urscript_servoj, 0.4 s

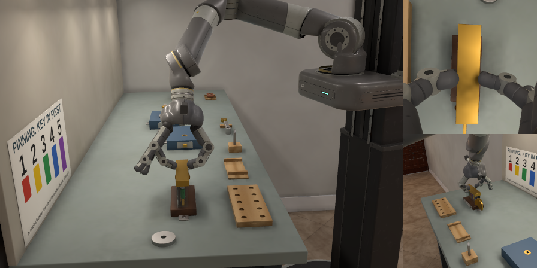R joints 46 70 69 109 124 -46 -103, 616 152 100, 16 41 -90, 97 -25 5, 24, tips 0 -27 159, 30 106 172, 0 21 161, -30 96 176. Torso joints 865. Base. Camera 849 1132 504, -27 -92 -30, -96 29 -3
servoj([0.8086, 1.2302, 1.2116, 1.9090, 2.1607, -0.8040, -1.7976])
rq_move(214)
set_thumb([0.000, -0.027, 0.159])
set_index([0.030, 0.106, 0.172])
set_middle([0.000, 0.021, 0.161])
set_ring([-0.030, 0.096, 0.176])
set_torso([0.865])
set_base([0.000, 0.000, 0.0000])

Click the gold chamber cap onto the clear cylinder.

servoj([0.8108, 1.2265, 1.2163, 1.9101, 2.1661, -0.8073, -1.7981])
rq_move(230)
set_thumb([0.000, -0.023, 0.156])
set_index([0.030, 0.113, 0.166])
set_middle([0.000, 0.015, 0.158])
set_ring([-0.030, 0.106, 0.170])
set_base([0.000, 0.000, 0.0007])
